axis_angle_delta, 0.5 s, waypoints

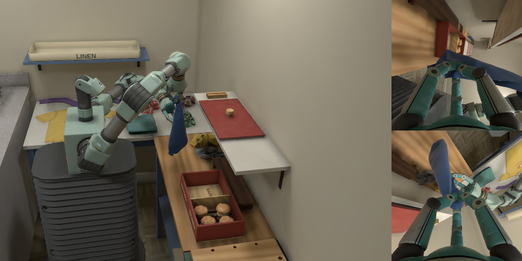R 435 0 405, 2 41 -91, -35 85 38, 0, tips 0 -6 148, 5 3 148, -8 5 149. L 467 69 248, 32 -86 -39, 58 -15 80, 0, tips 0 4 147, 6 -4 148, -7 -6 148. Base. Camera 127 -1621 1156, 22 85 -49, 97 -22 4

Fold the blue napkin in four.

right position: -0.2 -0.3 -1.4; rotation: -0.06 -0.40 0.92 24.4; gripper: 3.5; thumb: 0.0 2.6 -1.7; index: -2.9 -1.7 -2.5; middle: 3.2 -2.0 -2.6
left position: -1.1 2.1 0.3; rotation: 0.88 0.29 -0.37 10.3; gripper: 3.2; thumb: 0.0 -2.4 -1.6; index: -2.8 1.7 -2.4; middle: 2.9 1.9 -2.5
base: 0.0 0.0 0.0
